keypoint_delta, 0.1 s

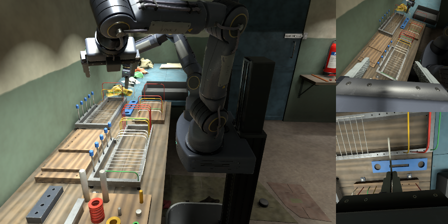R -273 424 1412, -13 99 -1, 4 1 100, 3. L -159 137 610, -25 64 72, 94 0 33, 110. Base. Camera 1445, 0 39 92, 100 0 0

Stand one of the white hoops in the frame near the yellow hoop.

R447504501499500504499500495 L500500500501500500500500500 B500500500
